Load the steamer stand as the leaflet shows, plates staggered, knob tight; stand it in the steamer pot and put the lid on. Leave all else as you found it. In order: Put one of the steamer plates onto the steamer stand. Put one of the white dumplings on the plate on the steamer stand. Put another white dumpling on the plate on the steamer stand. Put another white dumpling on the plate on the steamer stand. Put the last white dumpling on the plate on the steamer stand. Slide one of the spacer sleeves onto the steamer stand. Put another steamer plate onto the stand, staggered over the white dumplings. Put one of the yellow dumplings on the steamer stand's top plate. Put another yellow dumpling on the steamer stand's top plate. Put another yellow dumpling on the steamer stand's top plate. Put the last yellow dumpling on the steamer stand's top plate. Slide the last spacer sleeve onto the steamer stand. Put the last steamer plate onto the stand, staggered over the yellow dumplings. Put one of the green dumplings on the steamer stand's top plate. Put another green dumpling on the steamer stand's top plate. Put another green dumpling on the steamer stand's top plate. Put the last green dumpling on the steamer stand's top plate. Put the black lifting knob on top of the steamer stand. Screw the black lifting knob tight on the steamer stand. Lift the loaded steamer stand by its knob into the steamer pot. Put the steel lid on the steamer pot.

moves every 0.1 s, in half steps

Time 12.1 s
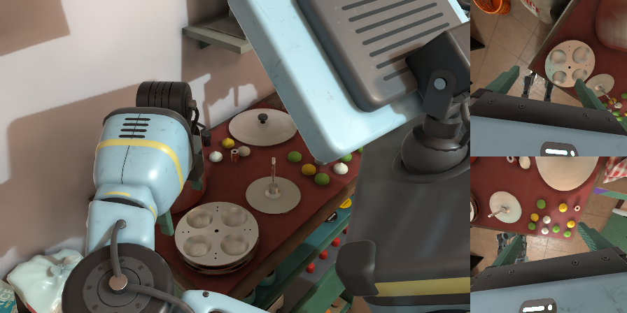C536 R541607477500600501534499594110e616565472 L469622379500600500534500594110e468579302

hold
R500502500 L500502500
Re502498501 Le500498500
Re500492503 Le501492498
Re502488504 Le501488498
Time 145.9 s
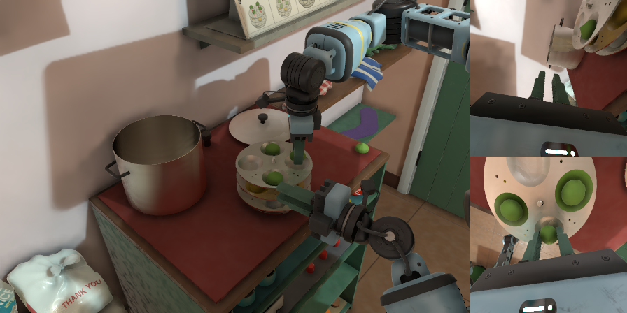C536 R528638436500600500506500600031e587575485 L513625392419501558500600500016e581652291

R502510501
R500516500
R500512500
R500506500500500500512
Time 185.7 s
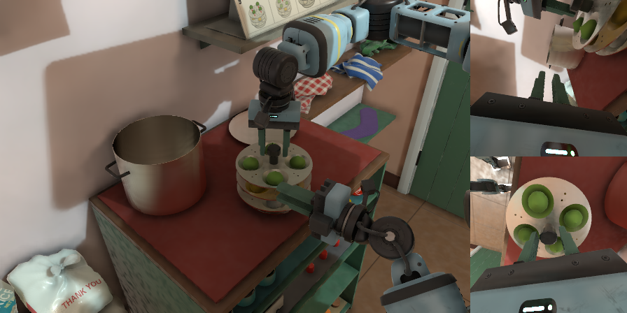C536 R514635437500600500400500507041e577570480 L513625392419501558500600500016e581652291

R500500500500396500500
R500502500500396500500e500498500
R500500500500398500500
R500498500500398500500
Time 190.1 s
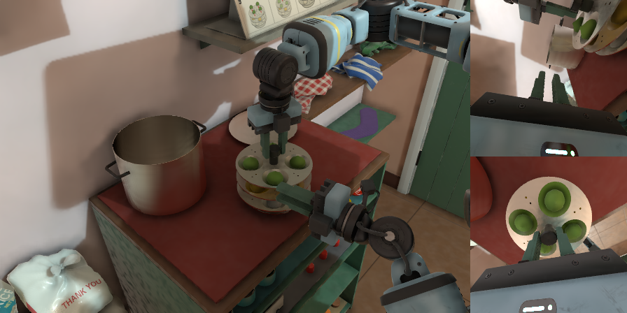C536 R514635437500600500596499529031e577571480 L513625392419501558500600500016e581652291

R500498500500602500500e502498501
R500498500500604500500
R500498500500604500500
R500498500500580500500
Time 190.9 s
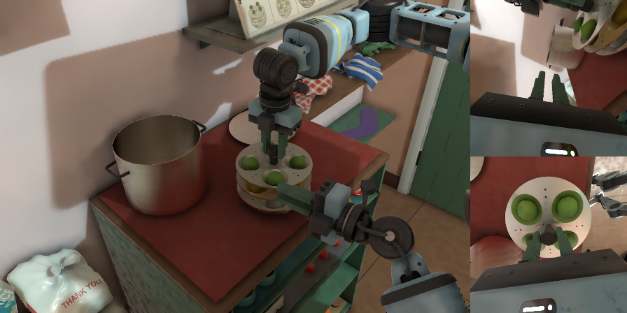C536 R515635437500600500580500439031e577571480 L513624392419501558500600500016e581652291

hold
hold
hold
R500500500500492500500
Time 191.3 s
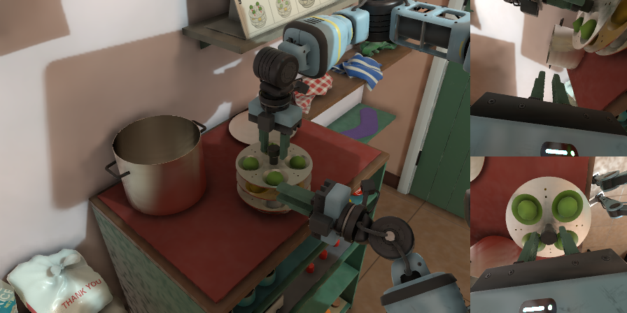C536 R514635437500600500579500439042e577571480 L513625392419501558500600500016e581652291

R500500500500456500500
R500500500500418500500
R500500500500400500500
R500500500500398500500e500494500
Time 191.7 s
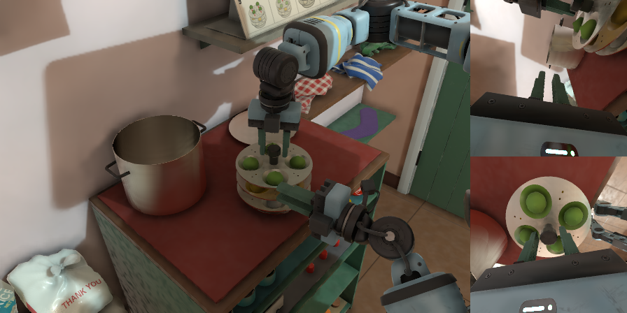C536 R514635437500600500599500486042e577572480 L513625392419501558500600500016e581652291

R500500500500398500500
R500500500499396502500
R500502500500396500500e499498502
R500500500500398500500
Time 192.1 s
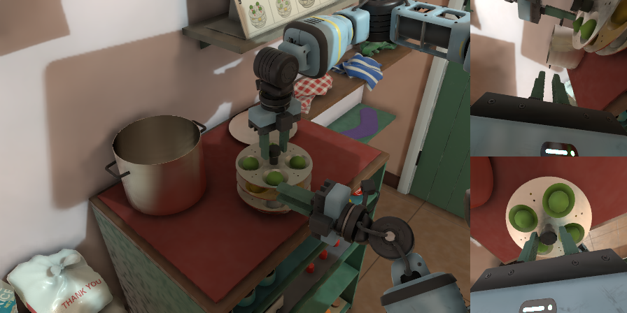C536 R514635437500600500580500560042e577571480 L513625392419501558501600500016e581652291

R500498500500398500500
R500496500500396503500e501494498
R500500500502396501500
R500500500500398500500
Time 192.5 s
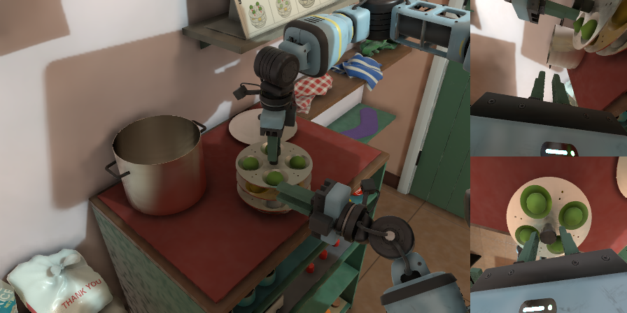C536 R514634437499600500515500599042e577570480 L513624392419500558500600500016e581651291

R500504500500398500500
R500500500500398500500e499494502
R500500500500396500500
R500498500502396501500
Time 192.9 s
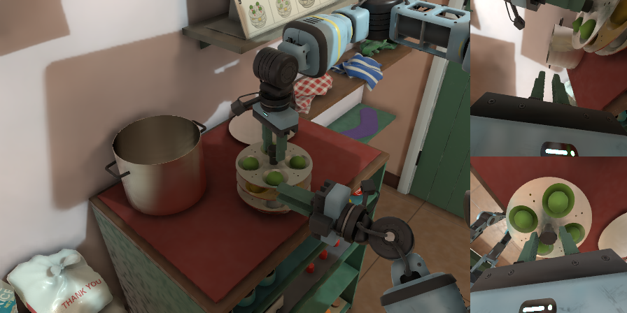C536 R514635437500600500441500581042e577570480 L513625392419501558501600500016e581652291

R500498500502398501500
R500502500500398500500e498494499
R500500500500396500500
R500498500500396500500
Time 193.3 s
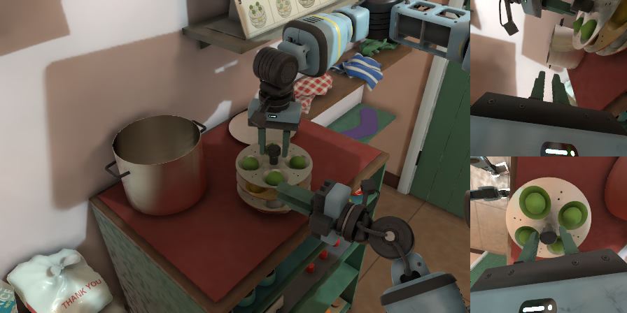C536 R514635437500600500401500516042e577569480 L513624392419500558500600500016e581652292

R500500500500398500500
R500502500500398500500e500496500
R500502500502396501500
R500500500500396503500
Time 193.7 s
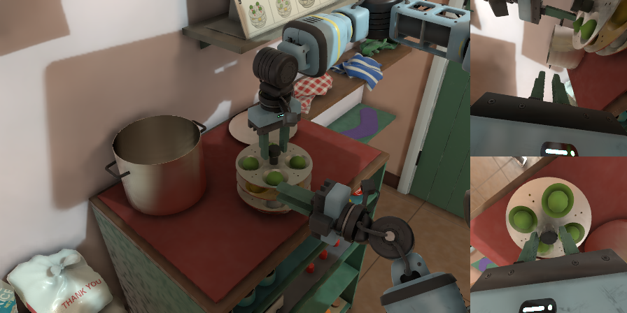C536 R514635437500600500418500442042e577569480 L513624392419501558500600500016e581652292

R500500500500398500500e502498501
R500500500500398500500
R500498500500396500500
R500500500500396500500e500496500
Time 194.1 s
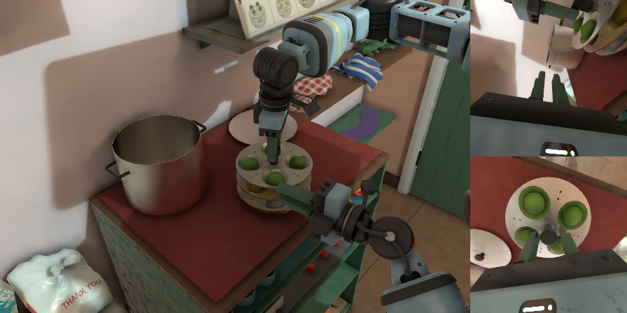C536 R514635437500600500483500402042e577570480 L513625392419501558500600500016e581652291

R500500500500398500500
R500500500499404502500
R500500500499440502500
R500500500500480500500
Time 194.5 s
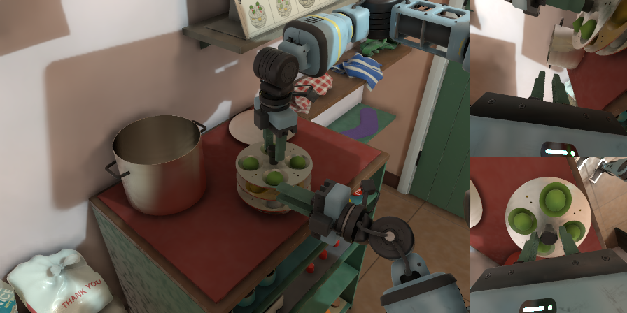C536 R515635437500600500545500411042e577569480 L513625392419501558500600500016e581652291

hold
R500500500500500500460
hold
hold
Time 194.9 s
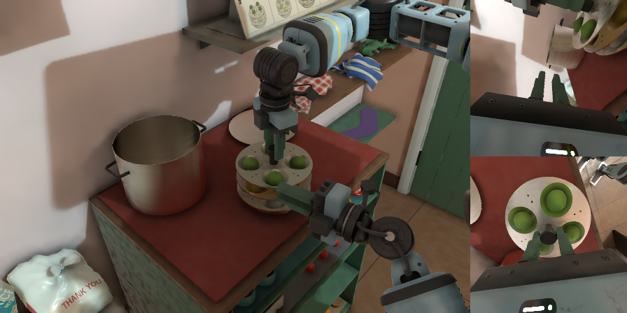C536 R515635437500600500546500411031e577570480 L513625392419501558500600500016e581652291

hold
R500500500500508500500
R500500500500544500500e498494499
R500500500500582500500
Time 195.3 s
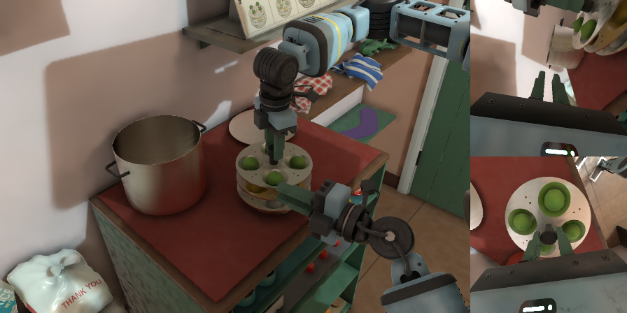C536 R515635437500600500533500406030e577569480 L513624392419500558500600500016e581652291

R500500500500598500500
R500500500500602500500
R499500502500602500500e498498499
R499500502498602499500
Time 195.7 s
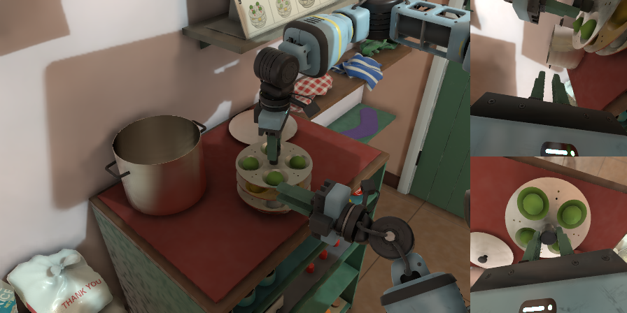C536 R515635437500600500460500408030e577569480 L513624392419501558500600500016e581652291

R499500502498604499500
R499500502498604499500e500498500
R499500502500602500500
R499498502500602500500
